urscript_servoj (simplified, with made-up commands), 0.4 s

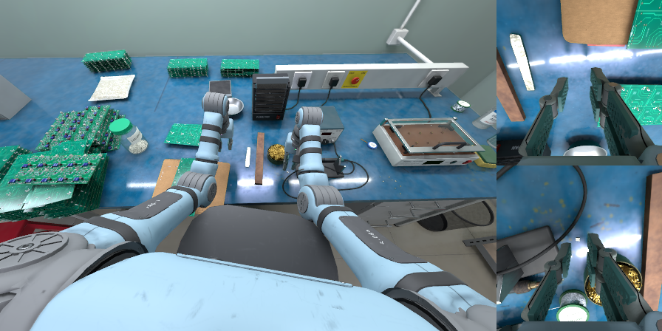R joints 43 -15 67 -9 -113 13, 476 -100 51, -5 3 -100, 10 99 2, 21. L joints 41 -8 80 -11 -111 5, 509 172 82, 16 5 -99, -9 100 4, 30. Torso joints 353. Camera 90 11 609, 54 8 -84, 15 -99 0
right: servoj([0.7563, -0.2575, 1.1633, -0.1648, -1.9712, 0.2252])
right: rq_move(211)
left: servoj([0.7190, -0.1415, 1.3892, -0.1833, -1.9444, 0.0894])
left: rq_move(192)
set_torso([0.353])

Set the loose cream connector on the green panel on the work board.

right: servoj([0.7319, -0.2676, 1.0793, -0.2093, -1.8587, 0.2462])
right: rq_move(227)
left: servoj([0.7186, -0.1415, 1.3901, -0.1831, -1.9443, 0.0894])
